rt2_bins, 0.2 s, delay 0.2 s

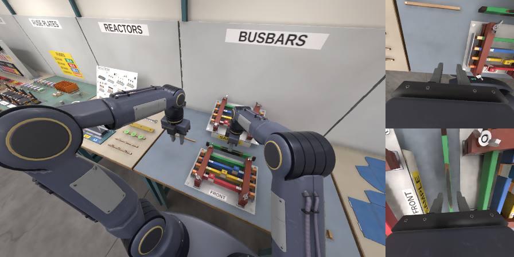R 539 9 55, 0 0 -100, -100 0 0, 33. L 380 245 172, 0 0 -100, -1 -100 0, 33. Base. Camera 49 33 617, 67 28 -69, 39 -92 0

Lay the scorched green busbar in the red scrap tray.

0 128 128 122 128 128 126 178 128 128 128 128 128 128 178 128 128 128
